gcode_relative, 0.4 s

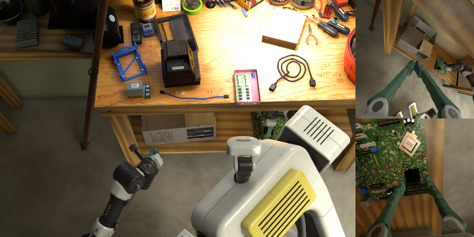R 460 -605 274, 0 -1 -100, -71 70 0, 60. L 604 48 762, 46 -53 -71, -44 -83 33, 0. Camera -35 404 2258, 40 -31 -86, -70 -71 -7

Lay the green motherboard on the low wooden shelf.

T1 G91 G1 X-31.3 Y31.7 Z27.9
T2 G91 G1 X0.0 Y0.0 Z0.0 A0.0 B0.0 C0.0 S0.3
